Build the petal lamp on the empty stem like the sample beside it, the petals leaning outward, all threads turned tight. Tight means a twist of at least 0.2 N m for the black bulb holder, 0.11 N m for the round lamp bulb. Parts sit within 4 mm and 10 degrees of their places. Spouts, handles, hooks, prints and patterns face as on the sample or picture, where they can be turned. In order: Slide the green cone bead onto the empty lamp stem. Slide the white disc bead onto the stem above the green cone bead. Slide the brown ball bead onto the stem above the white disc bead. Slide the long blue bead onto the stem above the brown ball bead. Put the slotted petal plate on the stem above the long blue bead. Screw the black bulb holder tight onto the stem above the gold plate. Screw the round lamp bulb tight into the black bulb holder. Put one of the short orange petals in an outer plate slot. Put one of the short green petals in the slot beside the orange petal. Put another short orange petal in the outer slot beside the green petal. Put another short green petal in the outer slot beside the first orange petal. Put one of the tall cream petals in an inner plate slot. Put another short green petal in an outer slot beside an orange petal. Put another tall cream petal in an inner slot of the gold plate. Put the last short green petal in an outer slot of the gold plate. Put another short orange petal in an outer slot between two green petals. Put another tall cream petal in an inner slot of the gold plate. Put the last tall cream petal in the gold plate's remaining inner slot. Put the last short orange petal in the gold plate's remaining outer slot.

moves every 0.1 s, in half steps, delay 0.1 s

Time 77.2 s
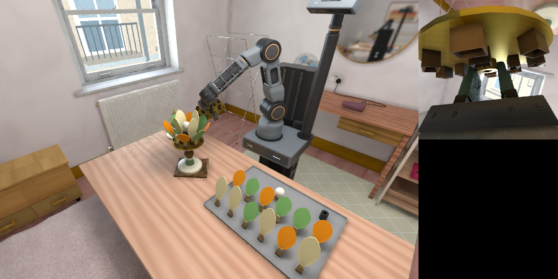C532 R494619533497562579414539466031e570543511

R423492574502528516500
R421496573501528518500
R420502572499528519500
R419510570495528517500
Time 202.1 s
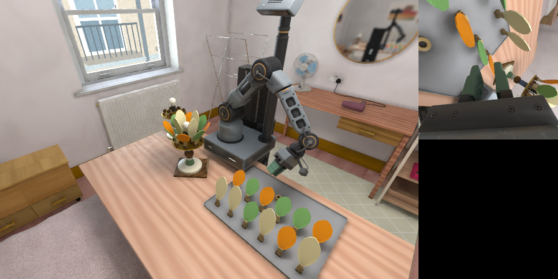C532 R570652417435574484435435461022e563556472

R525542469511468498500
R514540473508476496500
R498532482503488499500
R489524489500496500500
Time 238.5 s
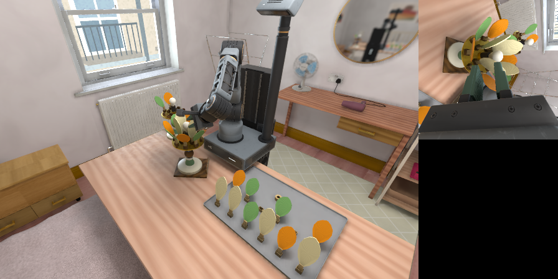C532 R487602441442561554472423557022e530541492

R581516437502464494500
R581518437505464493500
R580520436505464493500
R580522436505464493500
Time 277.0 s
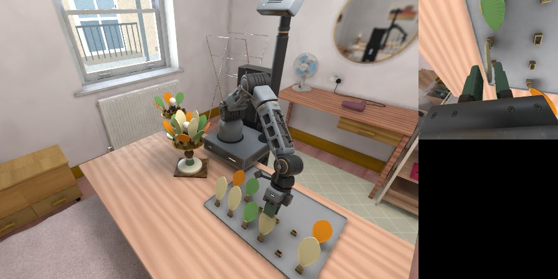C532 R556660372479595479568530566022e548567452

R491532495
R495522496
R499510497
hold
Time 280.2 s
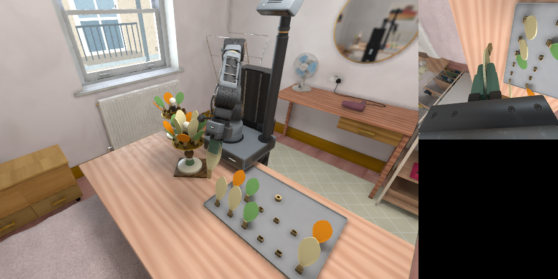C532 R502608407479591466552540575002e531539504

R435456572502482505500
R436460574504480506500
R435464576504480506500
R438468579506478507500
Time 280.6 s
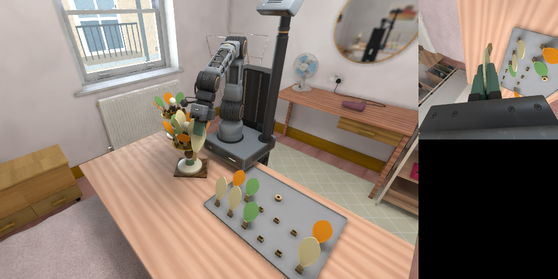C532 R488599423480591464539541583002e535540516

R440470580505476508500
R439472582505476508500
R441474585508476507500
R442478587508474507500
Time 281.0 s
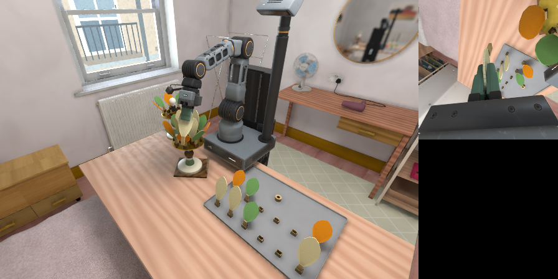C532 R475593442481592464520539590002e543541520

R444480588508474507500
R444480588507472509500
R443482590507472509500
R444486592510472508500
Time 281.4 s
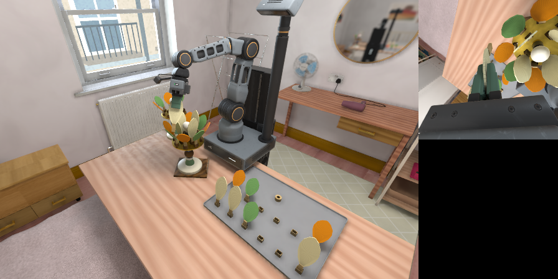C532 R463588461483592465499535594002e547541517

R446488593510472508500
R449488592510470508500
R448490594509470510500
R447492596509470510500
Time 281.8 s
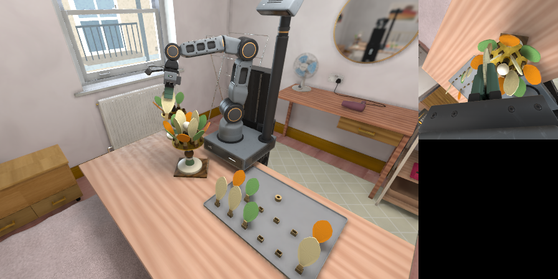C532 R452586481484593467475528593002e543540511

R447492596512470509500
R449494596512470507500
R449496596511470506500
R451498597509468505500
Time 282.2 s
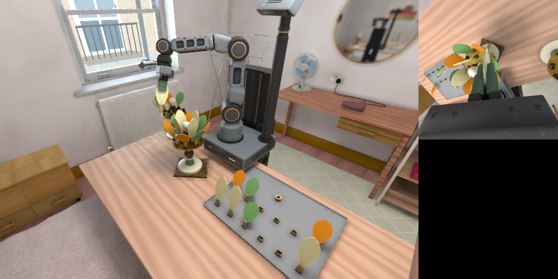C532 R441584502485594471453520586002e533539509

R452502600511468506500
R454504600511468506500
R457508599509468504500
R458512600510468502500
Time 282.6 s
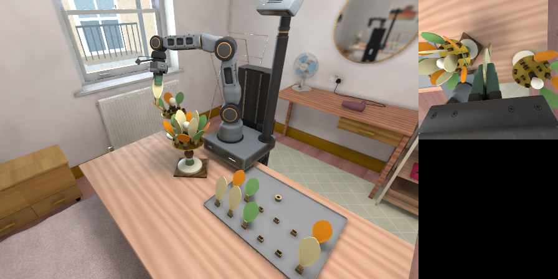C532 R432584524488596474433512573002e518540513

R462518601510468502500
R468526601511468498500
R477534600511468493500
R489548592510470491500
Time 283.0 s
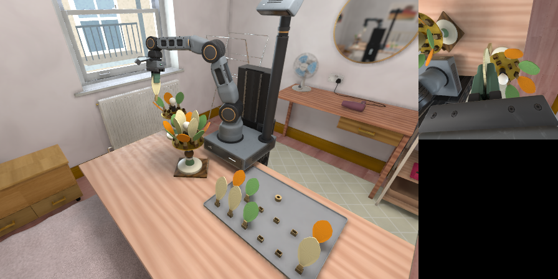C532 R425589546496598479417508555002e505545522

R501558584511472487500
R511568579513474483500
R516572577513474482500
R517568568513478483500
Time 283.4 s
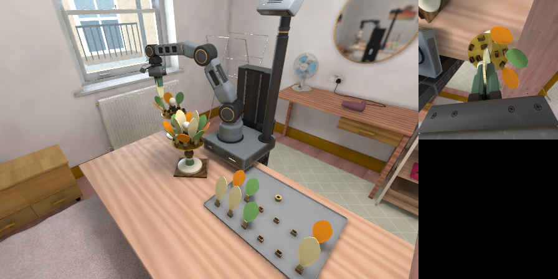C532 R427603564510599488409514538002e496551529

R514556554511482487500
R510544531507490492500
R504532512504496495500
R501518503
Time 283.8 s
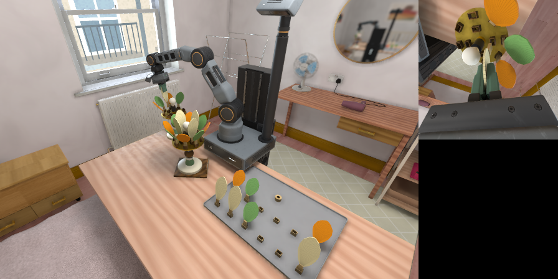C532 R429613572518598494407519531002e493553532

R498506499500500500500
hold
R500498500
hold
hold
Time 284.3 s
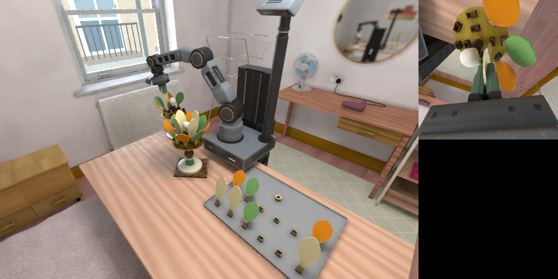C532 R429614572518598494407519531002e493554532

R498508499
R499518497
R499520497
R501518498
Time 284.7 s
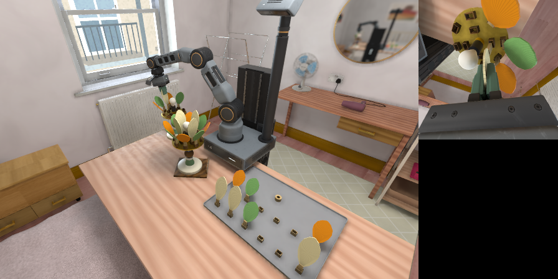C532 R429617571518598494407519531002e492554532

R500518500
R500518500
R500516500
R500514500
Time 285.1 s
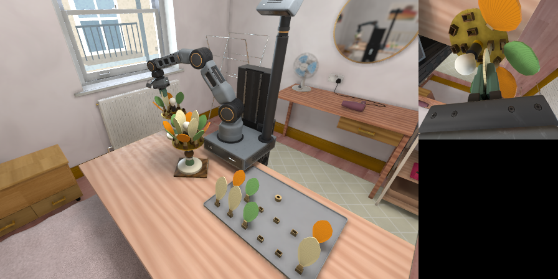C532 R429621571518598494407519531002e492554533

R500508500
hold
R500500500
hold
R500500500500498500520
hold
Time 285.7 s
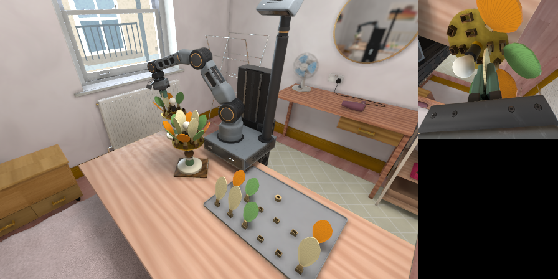C532 R429622571518598494407519531002e492555533

hold
hold
hold
hold
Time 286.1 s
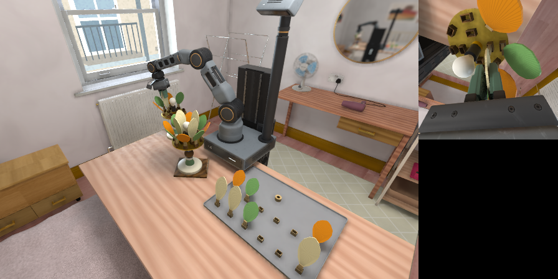C532 R429622571518598494407519531018e492555533

R500498500
R497482501
R493464502
R489442502
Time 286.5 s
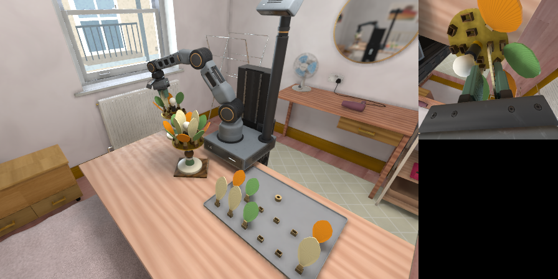C532 R429619572518598494407519531022e492554533

R487430501
R493440497502500501500
R500456489
R513468471504496500500
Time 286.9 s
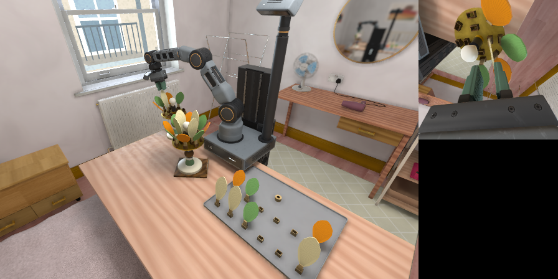C532 R427606571518598495407518531022e492554532

R527474450506492500500
R541474430508490501500
R548470418509490499500
R549470414509488499500
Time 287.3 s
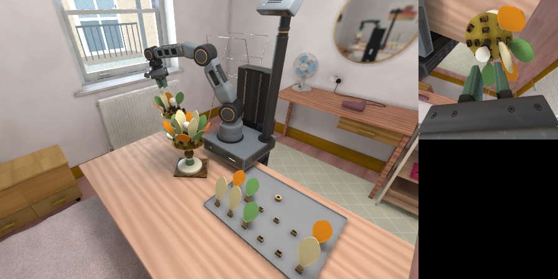C532 R433600559518598501405517526022e503546522

R550472412509488499500
R554476413509488499500
R558482413508488501500
R562488414507488503500
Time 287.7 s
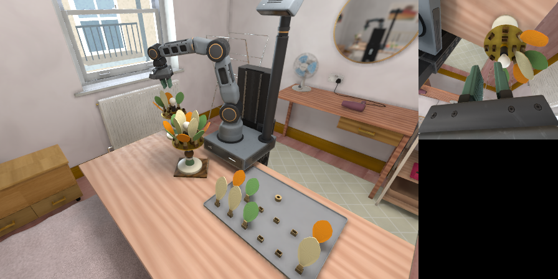C532 R445594540517598510403515518022e520540512

R563494417506486502500
R565500418505486504500
R569506419505486504500
R570508422504486506500
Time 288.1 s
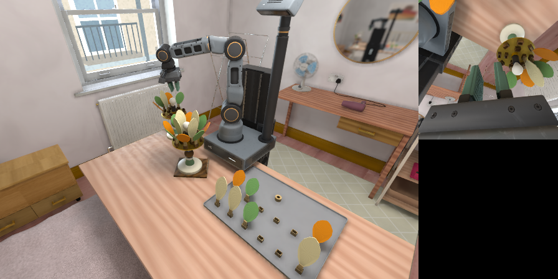C532 R459594522512598517401511509022e540540509

R569512423502486505500
R571514424502486505500
R574516423502486505500
R573518425502486507500
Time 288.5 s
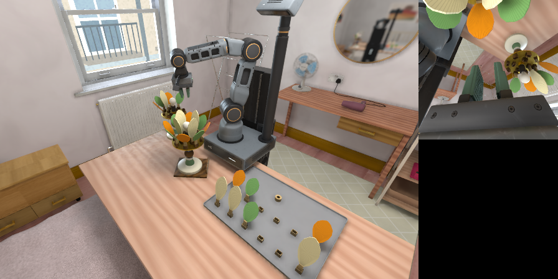C532 R475596505506598521400506499022e555543516

R572520427500486506500
R572524427500486504500
R572524427502486507500
R572526427502486507500
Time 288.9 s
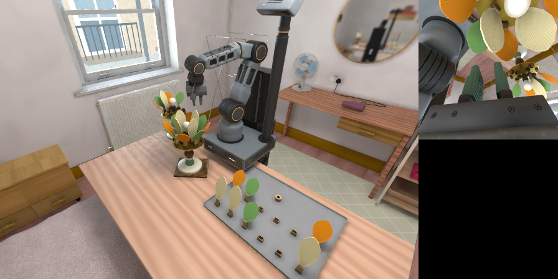C532 R491601489498597523401501488022e557547532

R574526427500486506500
R574528427499486508500
R573532429499486508500
R573534429497484507500
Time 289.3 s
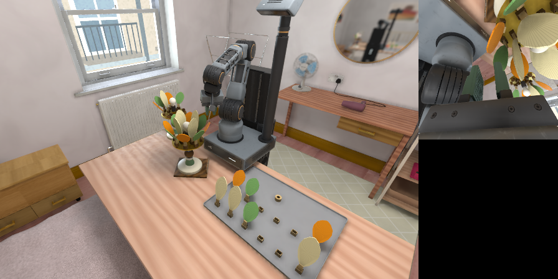C532 R507607474489597524403494477022e542546539

R572536429496484509500
R573540431496484511500
R573542431496484511500
R570546432493484512500
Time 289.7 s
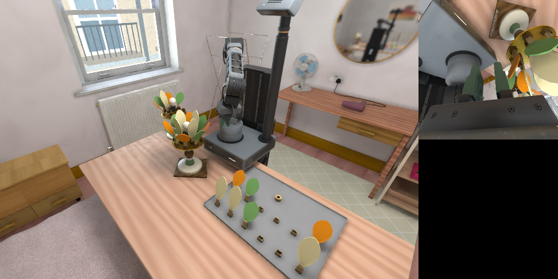C532 R523616459478595520407486465022e531541527

R570550432493484514500
R569556436492482516500
R566562439489482517500
R562568444487482518500
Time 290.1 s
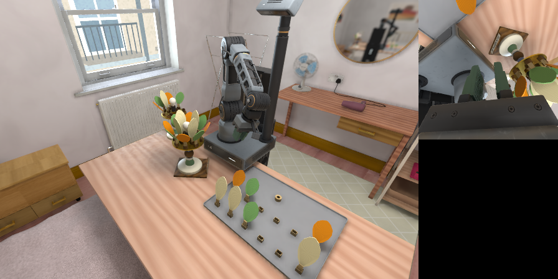C532 R538627445464593512415473455022e533539507

R560572448484480520500
R558578449482480521500
R556580453482480521500
R554578454483480522500
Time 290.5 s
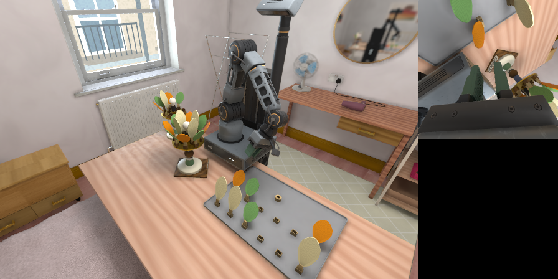C532 R550643434449586495428454448022e545543488

R550574457484480520500
R537564465485484516500
R519550473489490511500
R501538481
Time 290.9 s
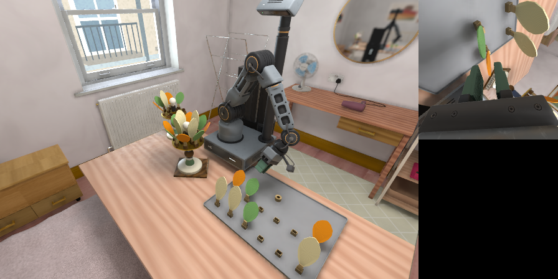C532 R559657426439577479442440445022e559552476

R491528490
R491514496
R496504499500498500500
hold
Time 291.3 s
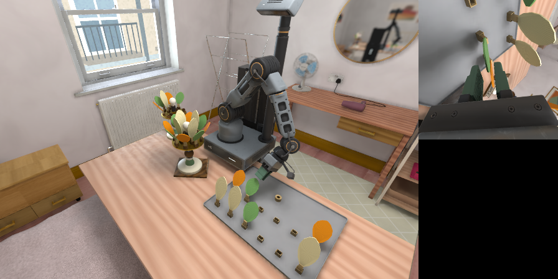C532 R558662424439576478443438446022e560554473

hold
R492510499498500499500
R484520496
R477530493
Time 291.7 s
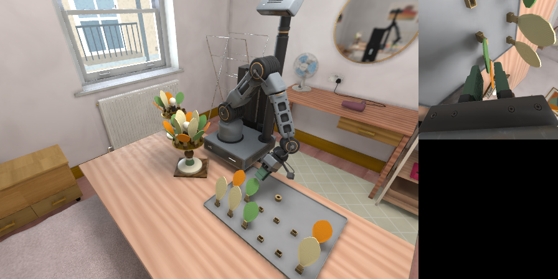C532 R557664424439576477443438446022e560555472

R474536490
R472536489
R476532491498500499494
R481524495
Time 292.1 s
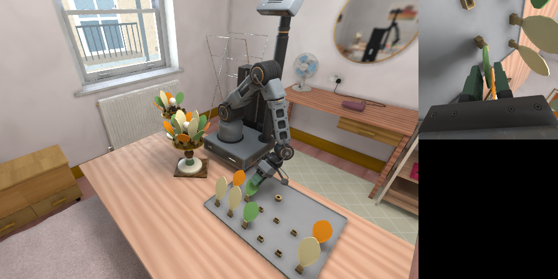C532 R551671422439576477443438446022e560559466

R486516497
R493508497
hold
R500500500500500500494
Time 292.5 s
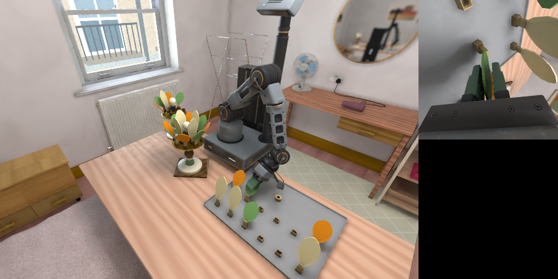C532 R549674421439576476443438446016e560560464

hold
R500500500500500500497
hold
R500498500500500500497
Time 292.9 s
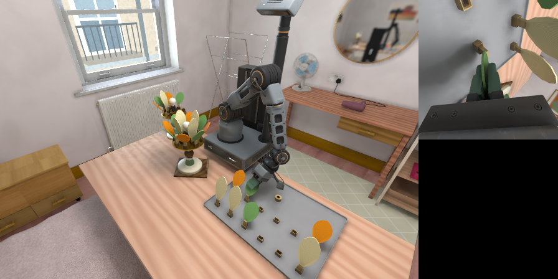C532 R549674421439576476443438446004e560560464

hold
hold
R500492500
R500484500
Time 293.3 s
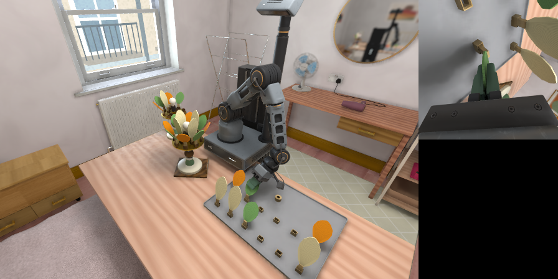C532 R549674421439576477443438446002e560560464

R500470500500500500504
R501460503
R497452507500504500500
R491450514498510499500
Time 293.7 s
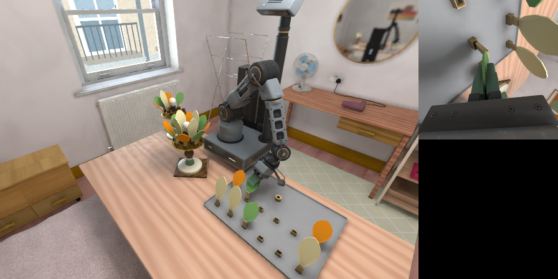C532 R549667421439576477443438446002e556554470

R479440526499520497500
R470428540497528497500
R463418548498534495500
R460414549498536495500
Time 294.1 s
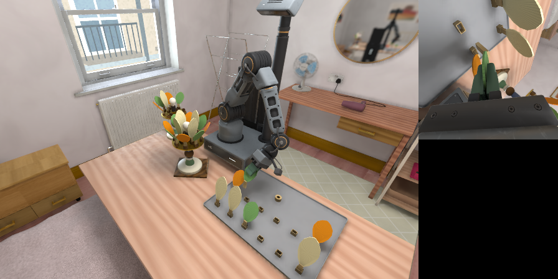C532 R544653428438577485433439458002e547546482

R460412549498538495500
R461412552497538497500
R462412550497538497500
R462414550498538495500
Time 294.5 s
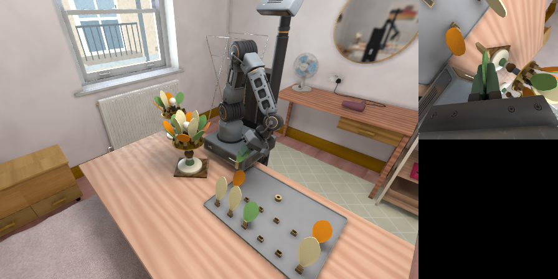C532 R536633439440580500422441479002e536540501

R460414551498538495500
R459416553497538497500
R459420553497538497500
R456424554500538496500
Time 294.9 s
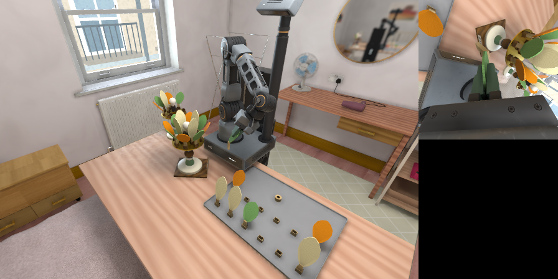C532 R527615450446583514417445503002e529540519

R451426556500540496500
R449430558499540497500
R447436561499538497500
R445442563501538498500
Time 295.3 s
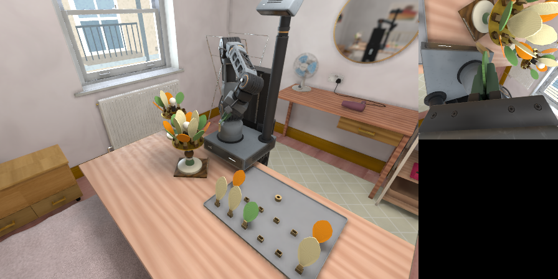C532 R516600463455585528419448528002e530543534

R439448565501538498500
R435454565500538500500
R432460568500538500500
R431466570503538499500
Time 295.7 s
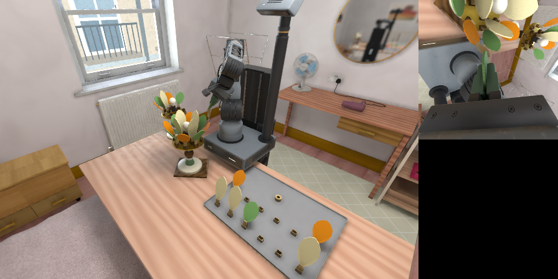C532 R503589478467586538429450550002e541546541

R427474571503538499500
R424480572504536500500
R423488574504534500500
R421494573504534500500
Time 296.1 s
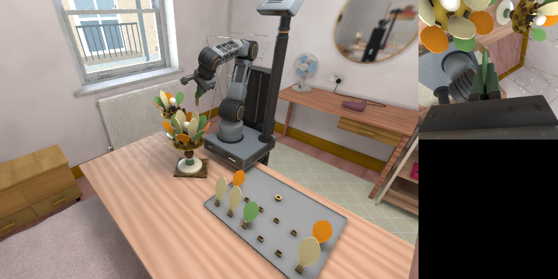C532 R488584493480586547444451567002e554546532

R421500573504536501500
R421506573504536500500
R423514574504536500500
R424520572504538500500
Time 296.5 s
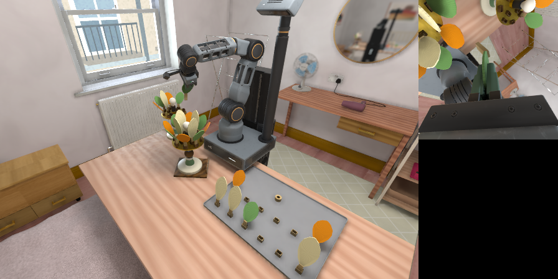C532 R471585509495586552463450579002e550541516

R429528570503538497500
R432538568503538497500
R435548565505538498500
R439556560503536497500
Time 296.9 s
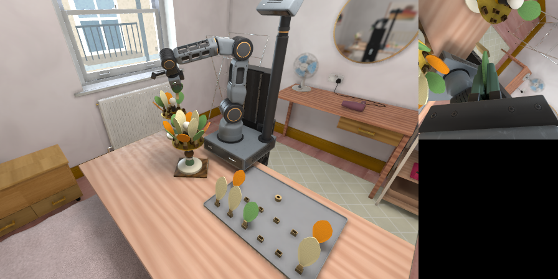C532 R457592524512585552486450585002e531539509

R442564557503536497500
R445572556503538499500
R448576553503538497500
R451576552503536497500
